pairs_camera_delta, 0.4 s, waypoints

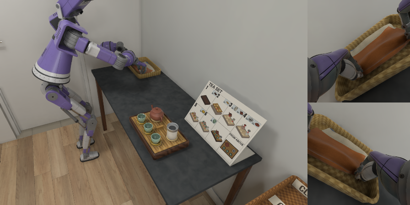R -109 -270 1823, 1 80 60, 90 -27 35, 0, tips 15 43 125, 22 51 126, 3 49 125, -13 47 121. L -206 -374 1963, 1 80 60, -89 28 -35, 0, tips 15 -39 125, 21 -50 126, 3 -46 123, -12 -47 122. Base. Camera 1636, 3 -81 -59

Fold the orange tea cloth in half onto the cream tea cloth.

R: position x=+1 y=+0 z=+1 rotation rx=-0.1 ry=+0.0 rz=+0.0 thumb thumb_x=+6 thumb_y=+43 thumb_z=-26 index index_x=-4 index_y=-27 index_z=-14 middle middle_x=+2 middle_y=-13 middle_z=-7 ring ring_x=+0 ring_y=+0 ring_z=+0 | L: position x=+1 y=+1 z=+0 rotation rx=-0.1 ry=-0.1 rz=+0.1 thumb thumb_x=+6 thumb_y=-45 thumb_z=-26 index index_x=-2 index_y=+27 index_z=-15 middle middle_x=+2 middle_y=+8 middle_z=-5 ring ring_x=+0 ring_y=+0 ring_z=+0 | base forward=+0 left=+0 turn_left=+0.0
